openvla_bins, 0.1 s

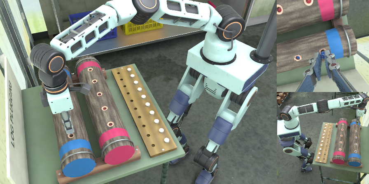R -230 113 879, 0 70 71, 35 66 -66, 11. Base. Camera 887, 0 -70 -71

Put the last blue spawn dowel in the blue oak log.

128 129 129 128 128 128 15 128 128 128
